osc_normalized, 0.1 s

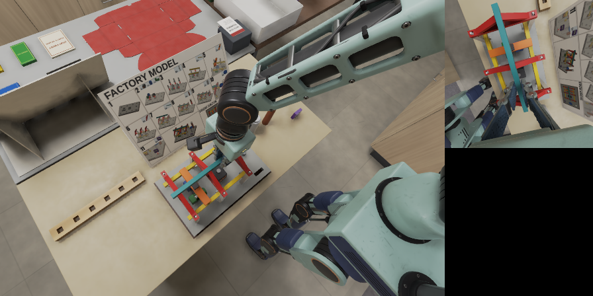R 406 236 187, 0 1 -100, 100 0 0, 15. Base. Camera 283 408 741, 24 -32 -92, -63 -77 10

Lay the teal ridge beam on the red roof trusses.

[0.000, 0.000, 0.000, 0.000, 0.000, 0.000, 0.70, 0.000, 0.000, 0.000]
